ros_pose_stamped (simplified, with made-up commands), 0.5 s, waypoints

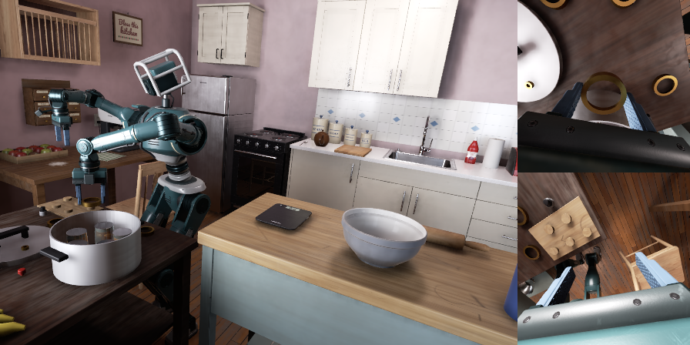R 398 -299 286, -1 0 -100, 0 -100 0, 100. L 468 196 152, 0 0 -100, -90 44 0, 67. Base. Camera 923 1426 633, -72 -64 -27, -68 73 8
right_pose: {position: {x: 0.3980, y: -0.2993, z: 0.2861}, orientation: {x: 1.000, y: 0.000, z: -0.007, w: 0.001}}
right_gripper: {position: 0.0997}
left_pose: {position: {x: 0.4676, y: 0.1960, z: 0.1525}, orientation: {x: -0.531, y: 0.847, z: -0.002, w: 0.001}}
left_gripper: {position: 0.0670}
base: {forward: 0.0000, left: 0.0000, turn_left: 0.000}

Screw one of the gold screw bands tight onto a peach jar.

right_pose: {position: {x: 0.3981, y: -0.2991, z: 0.2865}, orientation: {x: 1.000, y: 0.000, z: -0.006, w: 0.001}}
left_pose: {position: {x: 0.5372, y: 0.2858, z: 0.1761}, orientation: {x: -0.843, y: 0.537, z: 0.001, w: -0.002}}
left_gripper: {position: 0.0570}
base: {forward: 0.0001, left: 0.0000, turn_left: 0.000}
